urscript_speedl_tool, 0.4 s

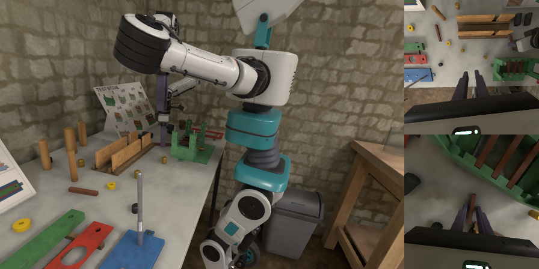R -163 417 951, 0 100 0, 14 0 -99, 28. L -125 159 679, 0 100 0, 12 1 99, 20. Base. Camera 430, 4 34 94, 99 -10 0

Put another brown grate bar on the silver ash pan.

speedl(in_tool([0.000, 0.000, 0.000, 0.00, 0.00, 0.00]), a=5) # right
rq_move(255) # right
speedl(in_tool([0.000, 0.000, 0.000, 0.00, 0.00, 0.00]), a=5) # left
rq_move(215) # left
set_base([0.000, 0.000, 0.000])
